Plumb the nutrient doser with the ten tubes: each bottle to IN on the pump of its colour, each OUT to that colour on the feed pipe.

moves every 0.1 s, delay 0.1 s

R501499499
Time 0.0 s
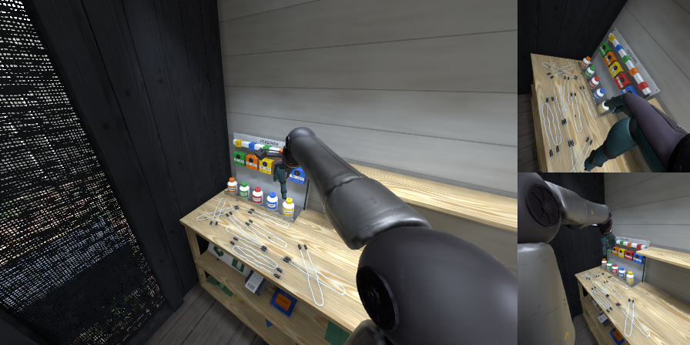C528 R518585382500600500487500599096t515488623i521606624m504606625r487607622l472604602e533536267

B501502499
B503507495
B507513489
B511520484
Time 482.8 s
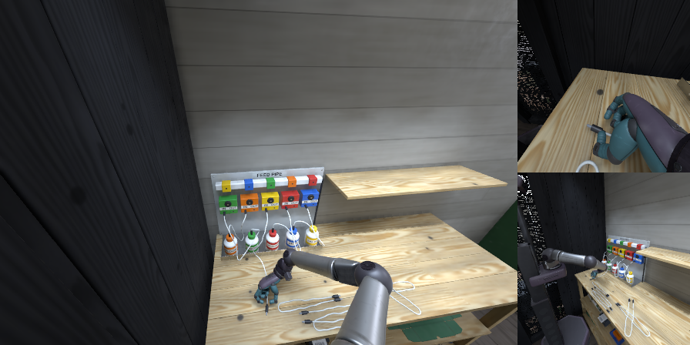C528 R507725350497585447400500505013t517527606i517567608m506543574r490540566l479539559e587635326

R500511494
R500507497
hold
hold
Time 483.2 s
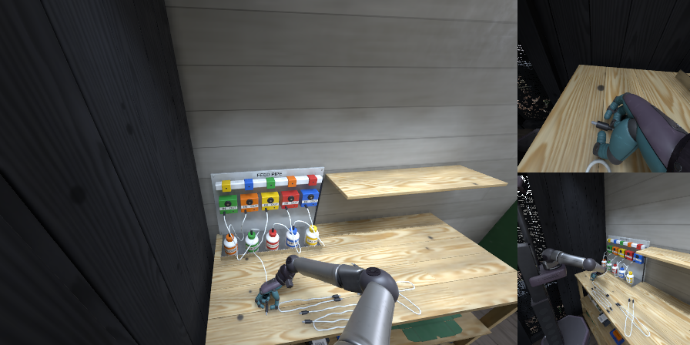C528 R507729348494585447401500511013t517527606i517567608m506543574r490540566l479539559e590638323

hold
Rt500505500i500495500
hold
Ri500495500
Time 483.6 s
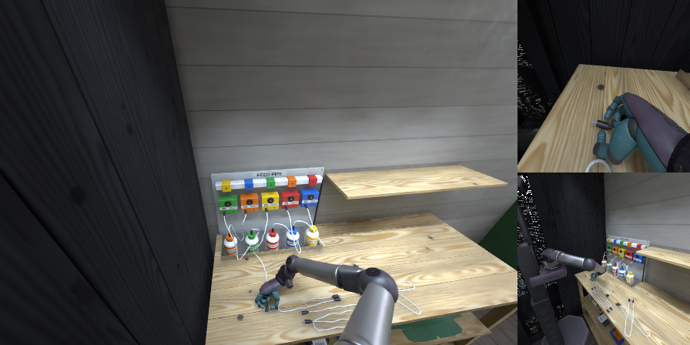C528 R507729348494585447401500511012t517528606i517566608m506543574r490540566l479539559e590638323

Ri501495500
Rt500501500i501495500
Rt500497500i501494499
Rt500496500i500494499
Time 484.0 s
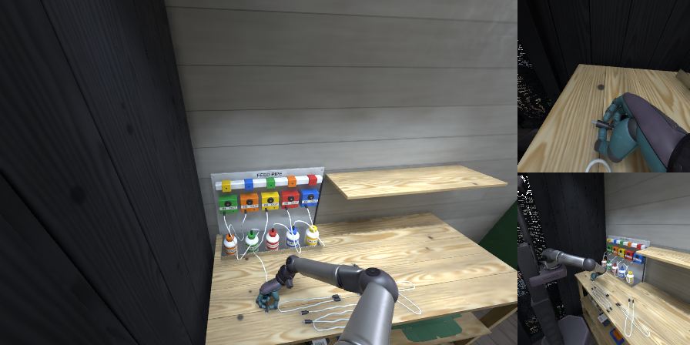C528 R507729348494585447401500511004t517532606i518560608m506543574r490540566l479539559e590638323

Ri500495500
Ri500495500
Ri500495500
Ri501495499
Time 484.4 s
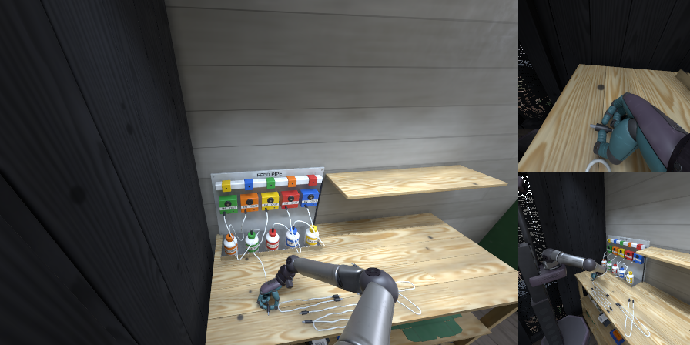C528 R507729348494585447401500511005t517528606i519554608m506543574r490540566l479539559e590638323

Rt501508497i502493495m500500499r500500499l500500499
Rt501517493i503487489m500500497r500500497l500500497
Rt502523488i504481484
R500499500i504479483m500500497r500500497l501501497
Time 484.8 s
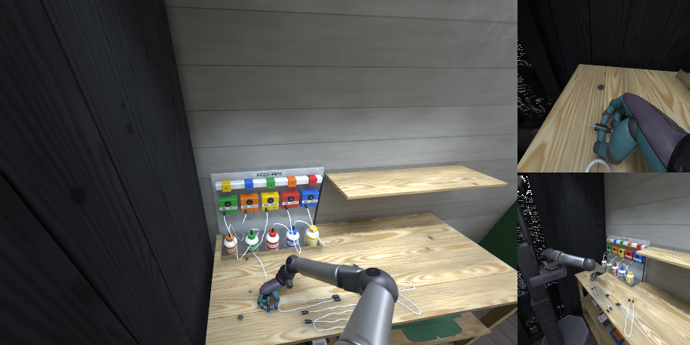C528 R507729348494585447401500511003t518530607i520554609m506543573r490540565l479539558e590638323

R500498500t502522486i505477482m500500497r500500497l501501498
R500494503m500500497l501501498
R500490507t501522484m500500497r500500497l500500498
R501481510
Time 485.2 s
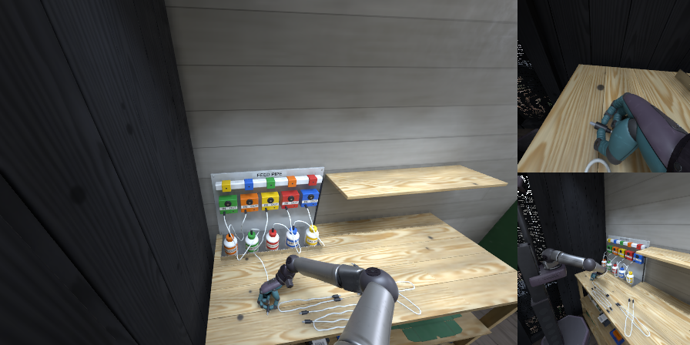C528 R507729348494585447401500511002t519532609i519554610m506543569r491540561l479540555e590638323

R501469510i506477481m500500497r500500497l500500498
R501468508
R500477504
Rm500501498r499501498l500501498
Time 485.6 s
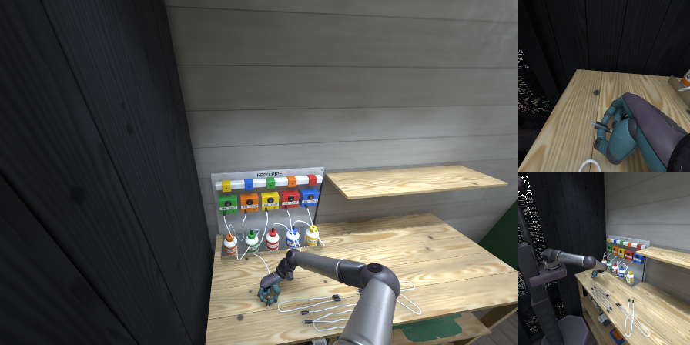C528 R508720351494585447401500511002t519532609i518555610m506543566r491540558l479540553e590632324

hold
hold
Rm500501498r500502499
R500501499
R500510495
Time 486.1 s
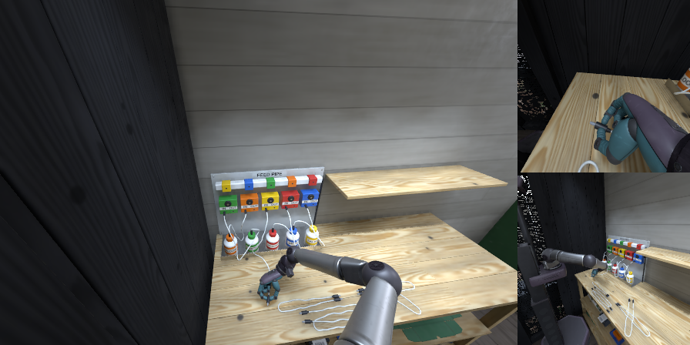C528 R508718352494585447401500511002t519532609i518555610m506544563r490541556l478541551e590631324

R500520491
R499528488
R499528488t500517490i504481486
R499521491t500506497i502493496
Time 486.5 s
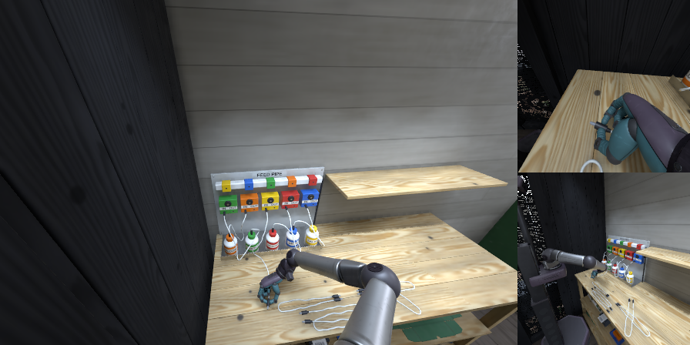C528 R508723350494585447401500511003t519532609i518555610m506545562r490542556l478541551e590634324

R499511494t500499500i500501500
Rt500496500i499503500
Rt500494501i498505500
Rt499489498i498514498m500499505r500500503l500500503
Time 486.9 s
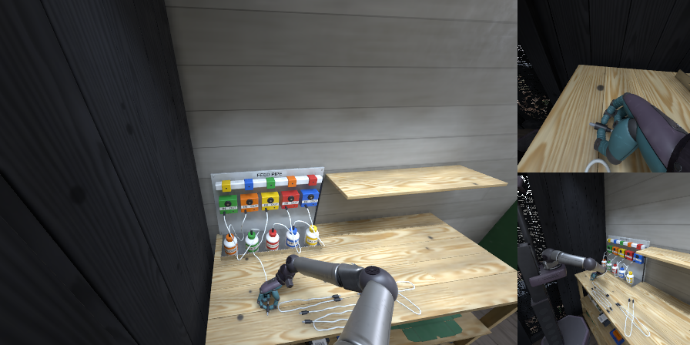C528 R507729348494585447401500511004t519531609i519555610m506545562r490542556l478541551e589637324

Rt499496498i499511498m500498507r500499504l500499503
Rt499501498i499507498m500499508r500498507l501498506
Ri500501499m500500506r500500504l500499504
Rm500500505r500500504l500500503
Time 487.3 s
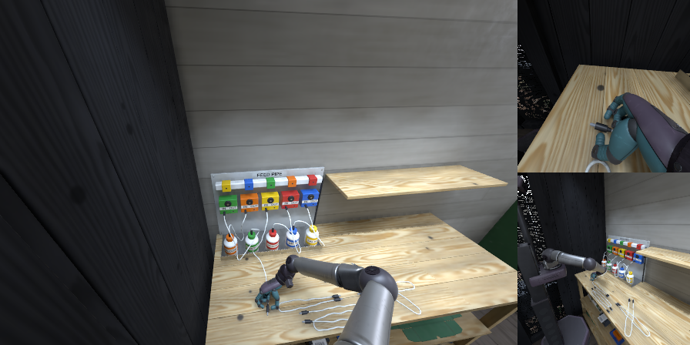C528 R507729348494585447401500511016t518524607i517568608m506543569r490541560l478540554e589637324

Rr500500502l500500502
Rm500500502r500500502
Rr500500502
Rr500500502l500500501
Rr500499501
R501492506r500499501e500500500
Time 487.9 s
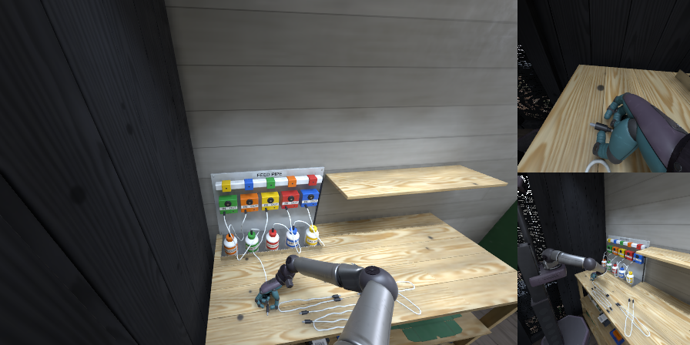C528 R507729348494585447401500511013t518527607i517567608m506543574r490541565l478540558e589637324

R502478517i500499500l501499501
R502472521
R501479515
hold
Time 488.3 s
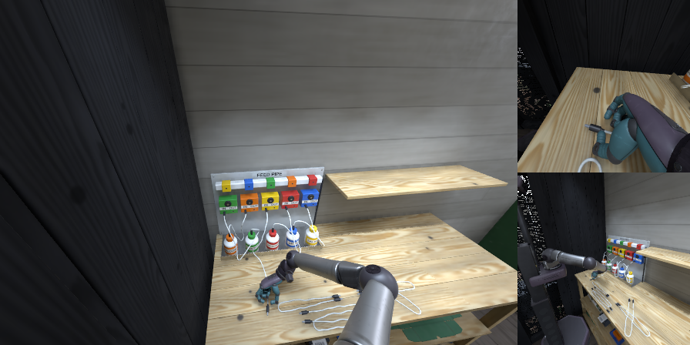C528 R508724352494585447401500511013t518527607i517567608m506543574r490540566l479539560e589635324

hold
hold
R500499499
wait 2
R501509489500498500500
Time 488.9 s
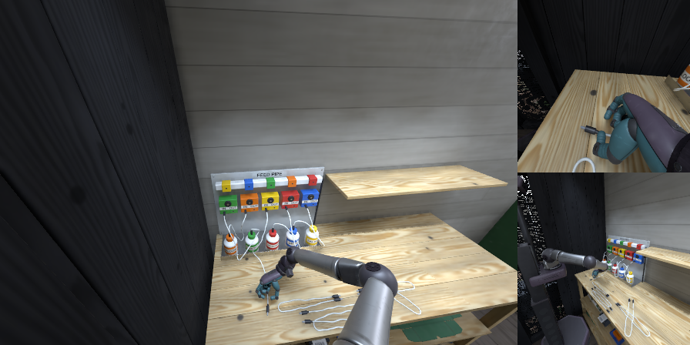C528 R508721354494585447401500511013t518527607i517566608m506543574r490540566l479539560e589633325

R502518480501496500500
R502522478
R501518485
R500512492
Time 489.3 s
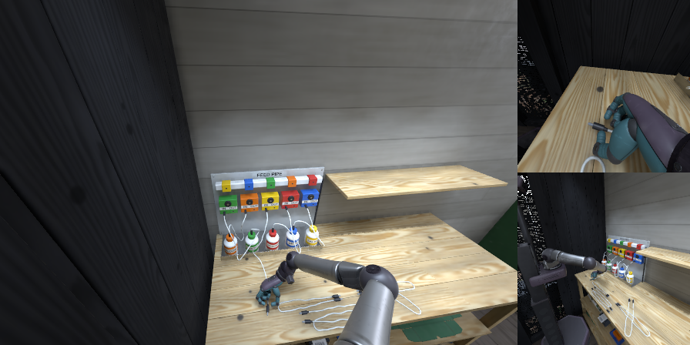C528 R509726349496585447400500508013t518527607i517566608m506543574r490540566l479539560e589635324

R499507497
hold
hold
hold
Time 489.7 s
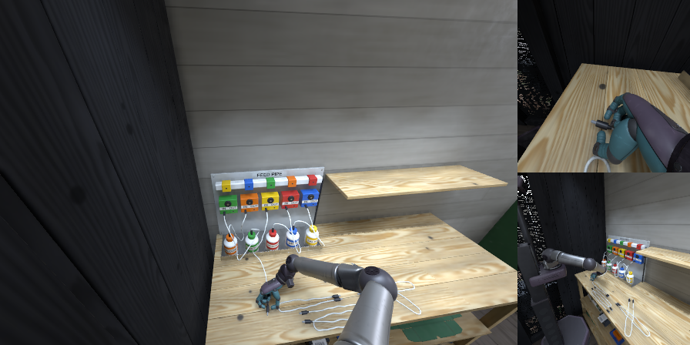C528 R508729348496585447400500507013t518527607i517566608m506543574r490540566l479539560e589637324

Rt500505499i501495500
hold
Ri501495500
Rt500502500i500495500
Ri500495500
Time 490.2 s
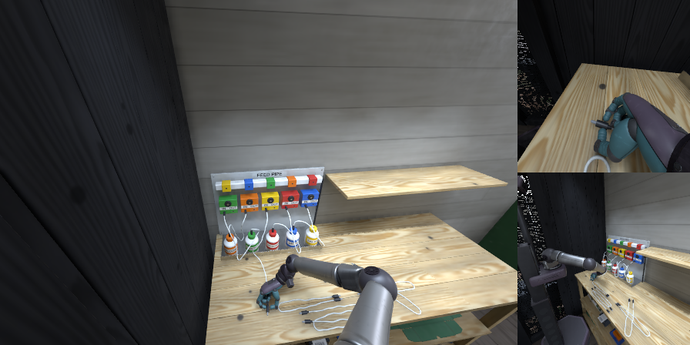C528 R508729348496585447400500507006t518532606i518561608m506543574r490540566l479539560e589637324

Rt500498500i500495500
Rt500496500i501495500
Ri501495500
Ri501495499
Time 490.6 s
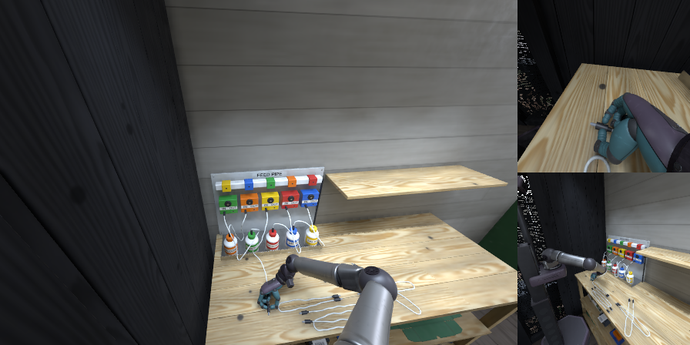C528 R508729348496585447400500507005t517530606i519556608m506543574r490540566l479539560e589637324

Rt500503499i500498498
Rt501512496i501493495m500500498r500500498l500501498
Rt502520491i503486489m500500497r500500497l500500497
Rt502522488i505480485
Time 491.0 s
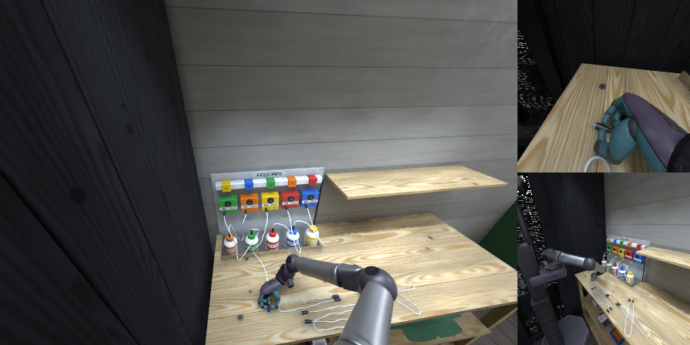C528 R508729348496585447400500507003t518531607i519555608m506544573r490540565l479539559e589637324

Rt502521487i505479484m500500497r500500497l501500497
R500497499t502523485i505478483m500500497r500500497
R500491499m500500497l501501498
R500480499i505479484m500500497r500500497l500500498
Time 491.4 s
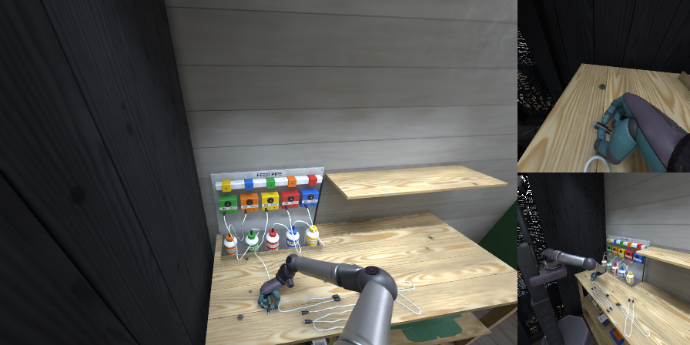C528 R508729348496585447400500507003t519531609i519554608m507544569r491540562l479539555e589637324

R500467499e507481497
R500467499t501524482m500500497r500500497l500500498
R501477499
R500489498499500500500i505479485m500500497r499501498l500501498
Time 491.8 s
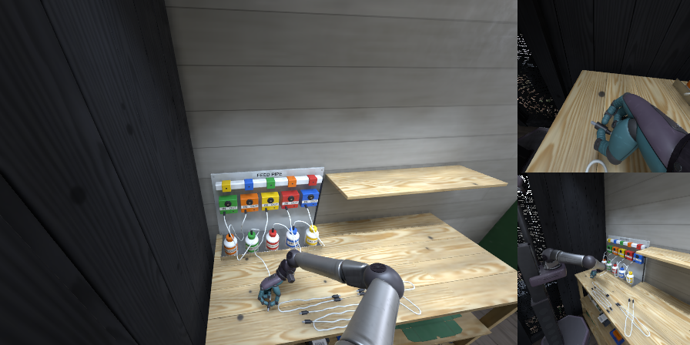C528 R508719348496585448400500508003t519531609i519554608m507544566r491540559l479539553e591632323

R500496499
hold
Rm500501499r500501499l500501499
R500502499
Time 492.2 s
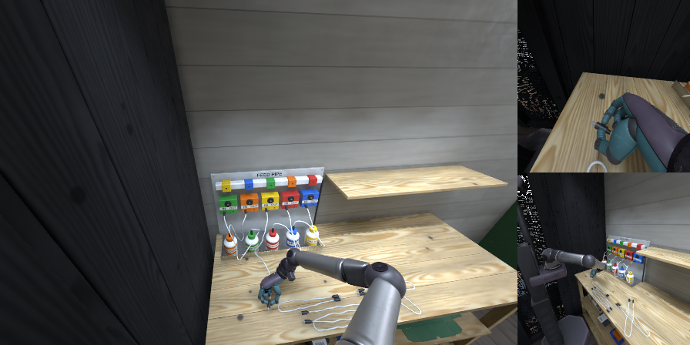C528 R508718348496585447400500507002t518532609i519555609m507544563r490541557l479541552e592630323

R500510499500501500500
R500520499500502500500t501523481r500501499l500501500
R500527499500503500500
R500529499500503500500t501519488i504483489
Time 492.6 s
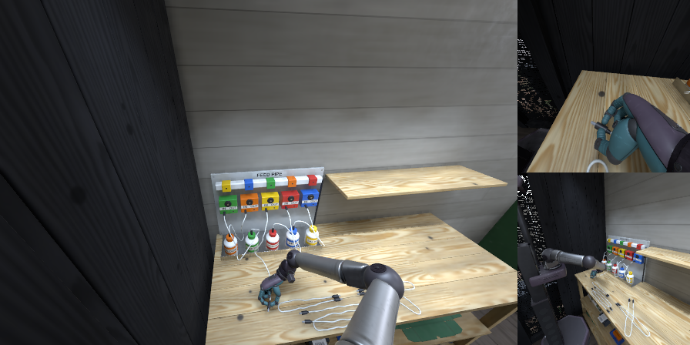C528 R508722348495585447400500509003t518532609i519555609m507545563r490542556l478542551e591632323

R500521499t500507496i501493496
R500511499t500498500i500501499r500499500l500499500
R500503499501501500500t500496500i500503499
Rt500494500i499505499
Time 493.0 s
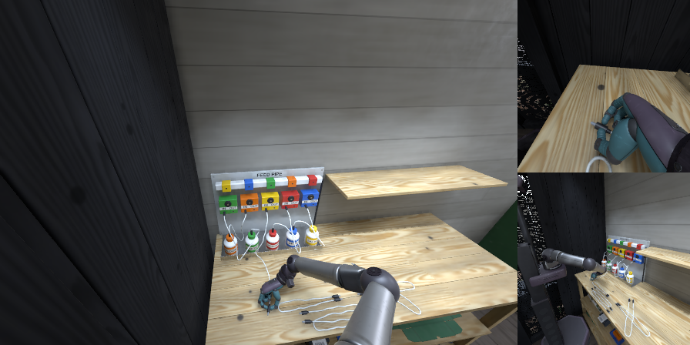C528 R508729348494584447401500511004t518531609i519555609m507545563r490541556l478542551e590637323

Rt499491499i498512500m500499505r500498503l500500501
Rt499497498i499510500m500498507r500499506l501498505
Rt499500498i499506499m500499509l501499504
Rt500503498r500500504
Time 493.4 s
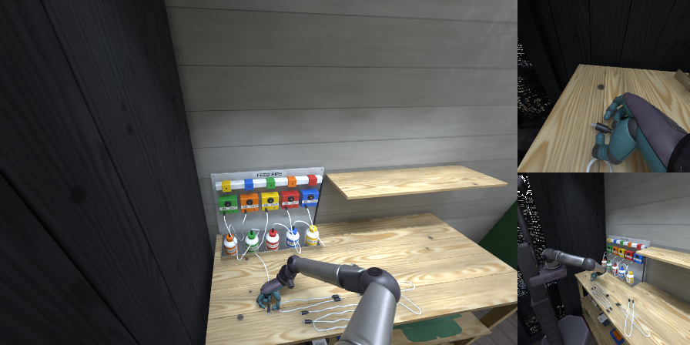C528 R508729348493585447401500512015t518524608i517566608m507543568r490540560l478540554e590637323

Rt500502499m500501504r500500502l500500502
Rr500500502
Rm500500502r500500502
Rr500500502l500500502
Rr500500502
hold
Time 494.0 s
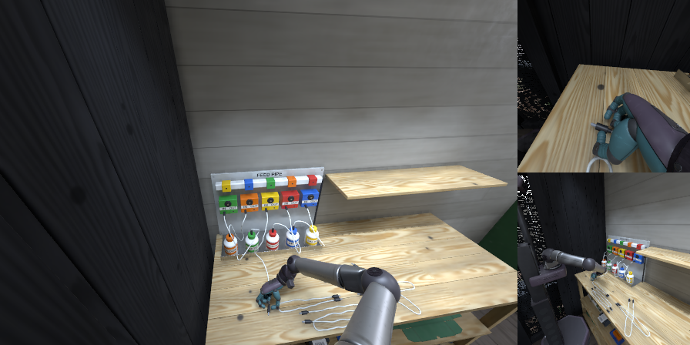C528 R508729348493585447401500512013t518527606i517567608m507543574r490540565l478540558e590637323

R502500500l501500501
R504501500500502500500
R505501500500503500500l501500501
R504502500
hold
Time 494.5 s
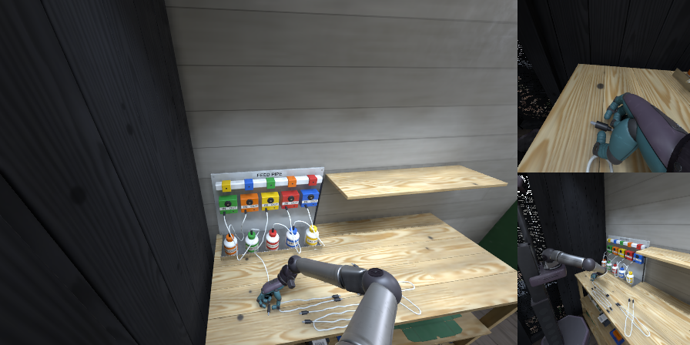C528 R509729348493585447401500513013t518527606i517567608m507543574r490540566l479539559e591637322

R500502499
R500503499
R500503499
R500502499
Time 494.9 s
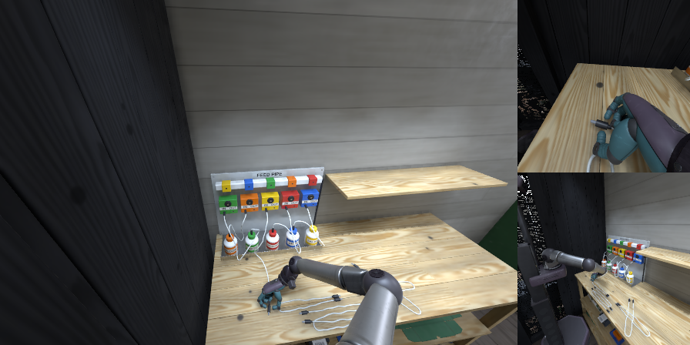C528 R510730348492585447401500514013t518527606i517567608m507543574r490540566l479540559e591637322

hold
Rt499500500
R500499499
hold
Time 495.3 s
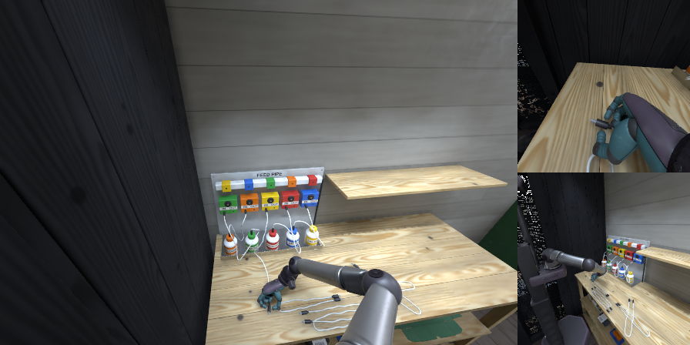C528 R510730348492585447401500514013t518527606i517567608m507543574r490540566l479540559e591638322

hold
hold
hold
Rt499501500
hold
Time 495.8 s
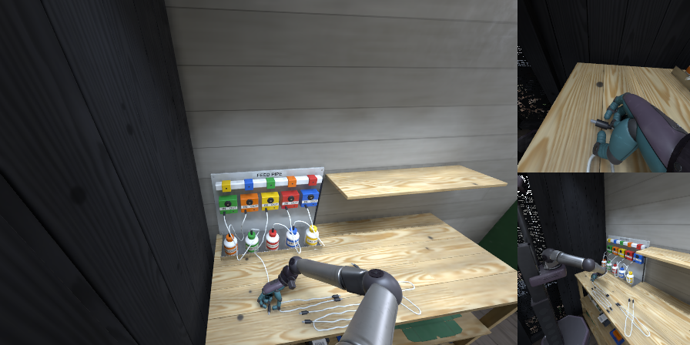C528 R510730348492585447401500514013t518527606i517567608m507543574r490540566l479540559e591637322

R500500499500499500500
R500499499500497500500t499503500i500498500
Rt500505500i501495500
hold
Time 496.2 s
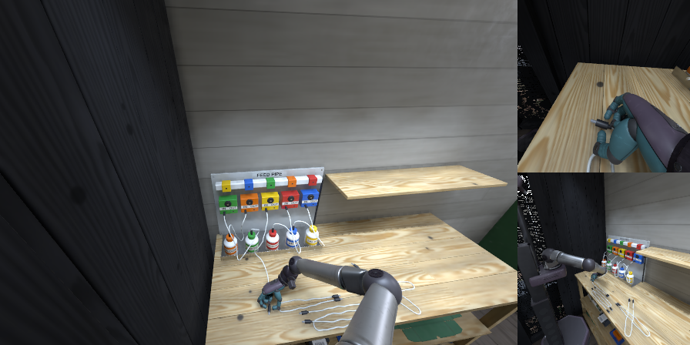C528 R510730348493585447401500513012t517528606i517566608m507543574r490540566l479540559e591638322

R499500499500499500500i500495500
Ri500495500
Rt500502500i500495500
Rt500497500i501495500
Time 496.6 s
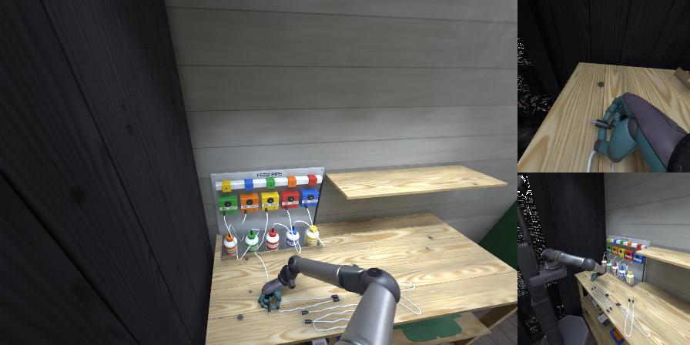C528 R510730348494585447401500511005t518532607i518560608m507543574r490540566l479540559e590637323

Rt500500499i500499499
Rt501509496i502492496m500500498r500501498l500500499
Rt501514494i502489494m500500497r500500497l500500497
Rt501510496i502491496m500500497
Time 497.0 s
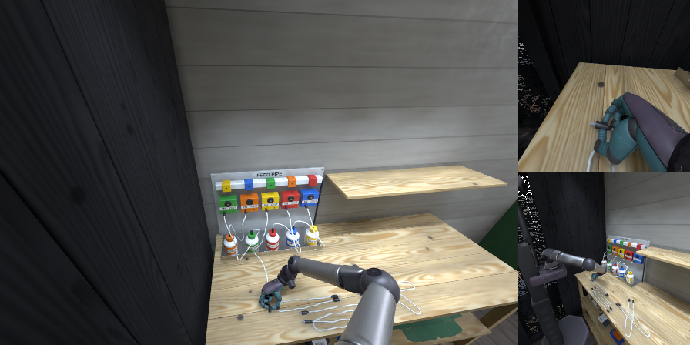C528 R510730348494585447401500511003t518532606i519557607m507543574r490540566l479540559e590637323

R500498499t501510495m500500497r500500497
R501497500t501510495i502490494m500500497r500500497l501500498
R501493504m500500497l501501498
R501489508t501511495m500500497r500500497l500501498
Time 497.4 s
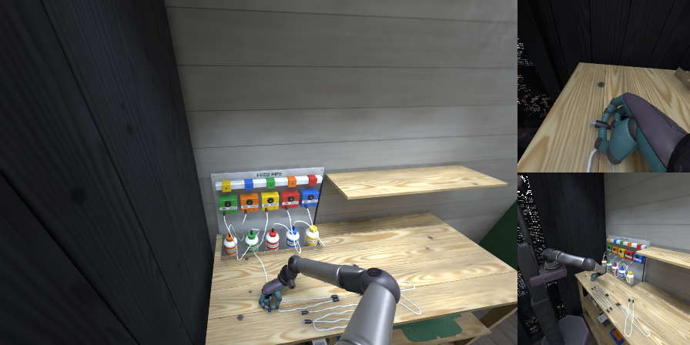C528 R510730348494585447401500511001t518534606i520557608m507543570r490540562l479540556e590637323

R501478510i501489494m500500497l500500498
R501467511m500500497r500501497l500500498
R501468508
Rm500500497l500501498
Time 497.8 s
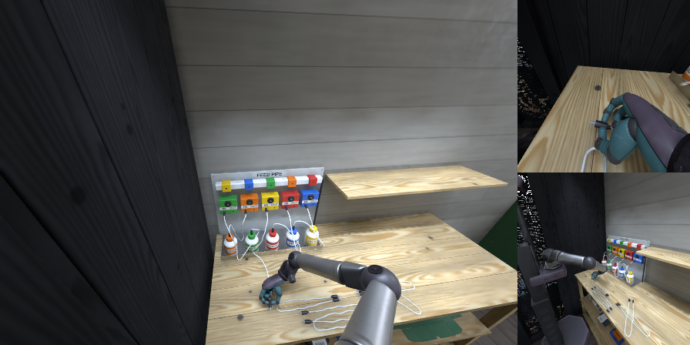C528 R510724351494585447401500511001t518534607i521557608m507543566r491540559l479540553e590633323

Rm500501498r499501499
hold
hold
R504484503501500496500m500501499r500501499l500501499
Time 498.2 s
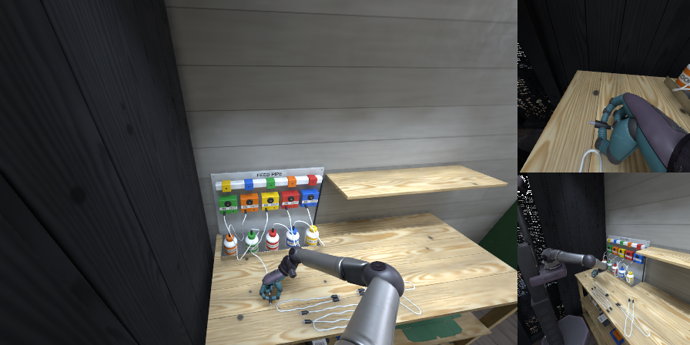C528 R510719352494585447401500511002t518534607i521557608m507544564r490541557l479541552e591630323

R508470507503500493500t501515491i500485490
R511463511507500487500t502516491i501484490r500501499e499452501
R512466513510501484500t502518489i501483488r500501499
R514470517512502481500t503521486i503480485
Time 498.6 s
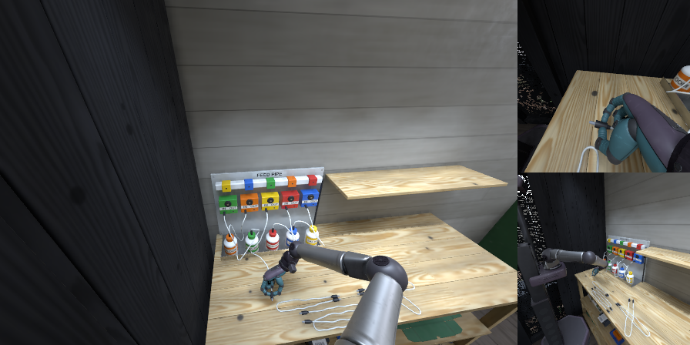C528 R513712355500587450401506511002t518534607i520557608m507545563r490542556l478542551e591621324

R517472519513503481500t502517490i504483489r500501499
R520472522515503482500i503484489
R522472525517503483500t501516491
R524473528518504485500
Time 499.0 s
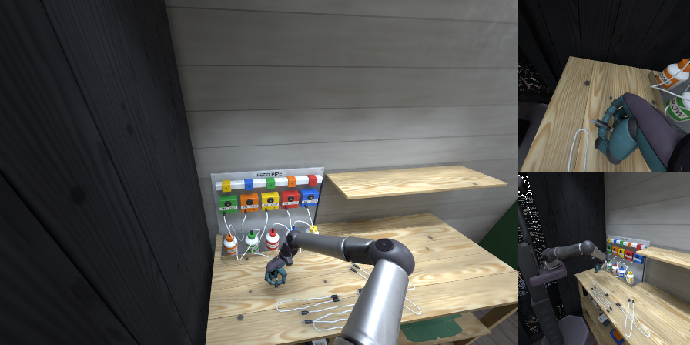C528 R519702361518591463405525517002t519534606i518556608m507545563r490543555l478542551e587603324

R526473530519504487500
R528473532521504489500
R530473534522503491500e497467483
R532474535523502493500e501473481
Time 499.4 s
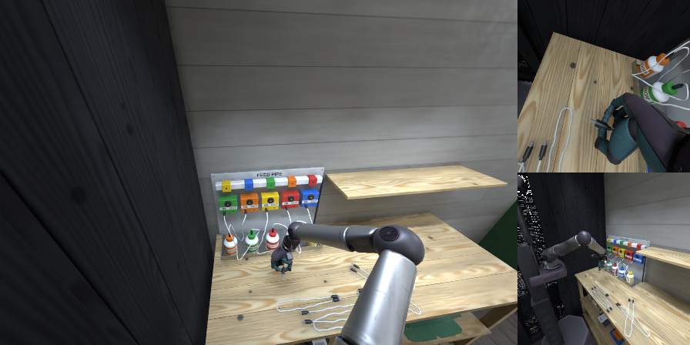C528 R528693372532593482411536528002t518534606i519557609m507545563r490543555l478542551e584587320

R533475536523501495500e505479480
R533477537524500497500e508485480
R534478537524498499500
R534480537524496501500t500518490i503483488
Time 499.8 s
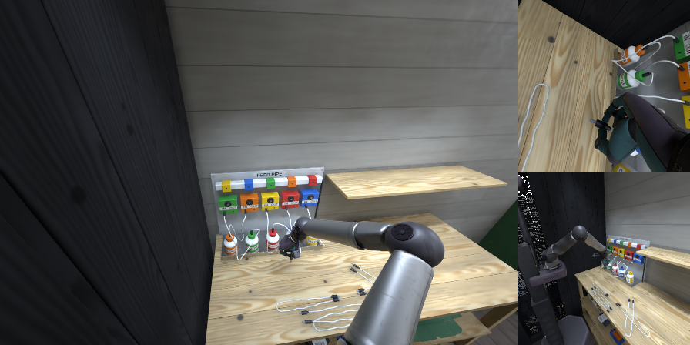C528 R539685386538592506414533539002t518534606i519557609m507545563r490543555l478542551e585579313

R534481537524495502500
R533483536523493502500t500516491i503484489
R532485536523492502500
R532487535522490502500
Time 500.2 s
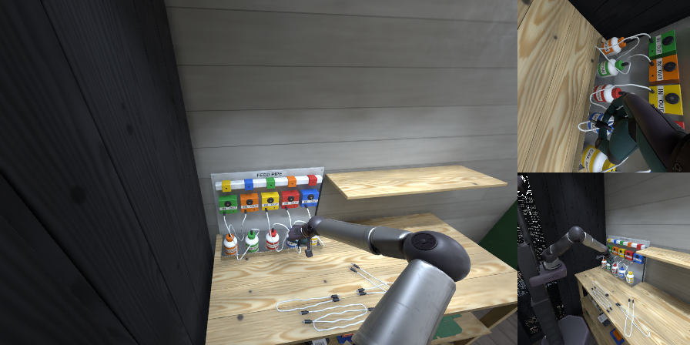C528 R550679400535588533411520541002t517534606i519557609m507545563r490543555l478542551e592581307

R532489535522489502500
R532491535521489502500t501519489i504481486
R532492535521488502500t502522486i505478483
R532495535521487501500t503525483i506476480
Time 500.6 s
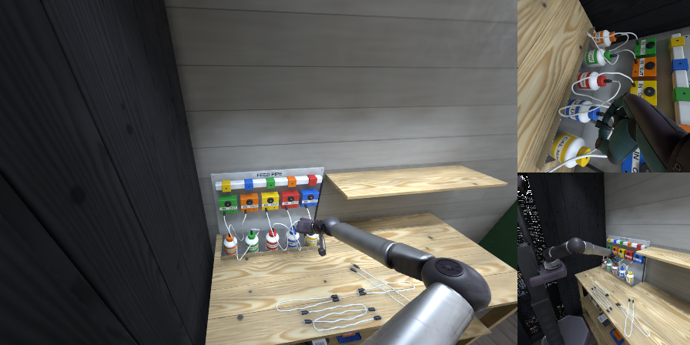C528 R560675413527577557406508533002t517534606i518557609m507545563r490543555l478542551e604598301

R532497535521487500500t504527480i506474477
R532501536520487499500t504530477i507472474
R531507537518488499500t505530476i508471472
R528521538513492499500
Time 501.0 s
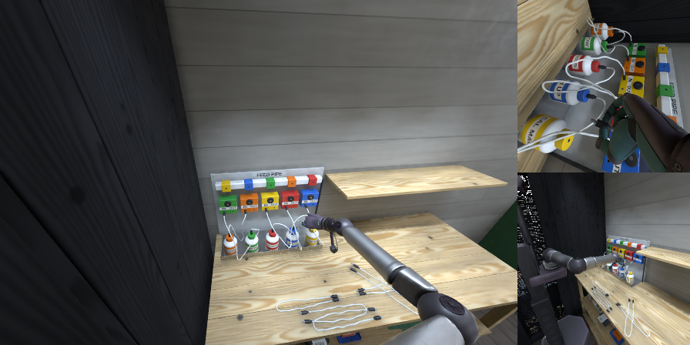C528 R570673426516562577402501520001t517535606i519557609m507545563r490543555l478542551e610628298

R523532536t505529477
R515528525
Rt505530475i508469473
hold
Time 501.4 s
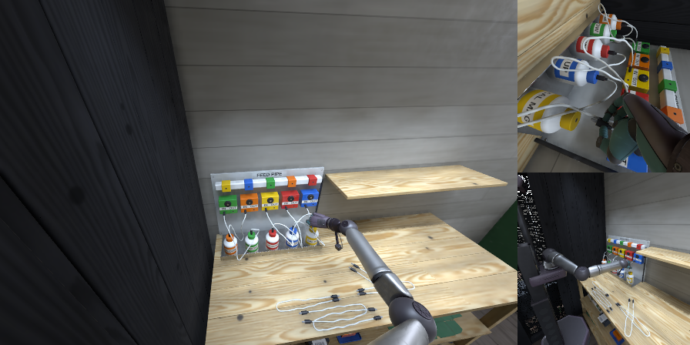C528 R579681439511553584401500513000t517537606i518558609m507545563r490543555l478542551e602645306

Rt505529476i508469474
Rt505525480i507471478m500500499l500500499
Rt504522484i506474482m500501497r499501498l500501498
Rt503518488i505477486
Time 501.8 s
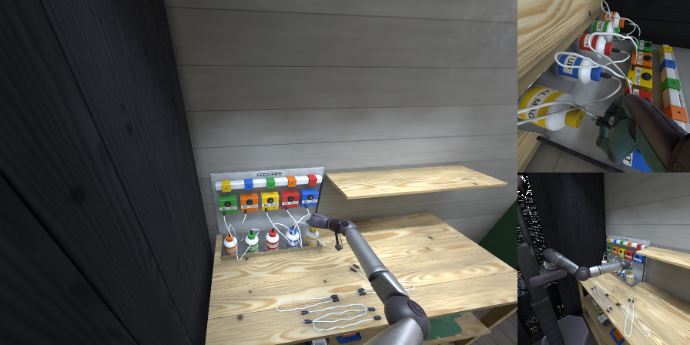C528 R580682440511553584401500513000t517537606i518559609m507545563r490543555l478542550e601646307

Rt502515490i504480488m500500499r500501499l500501500
R498499499t502516490m500500501r500500501l500499501
hold
hold
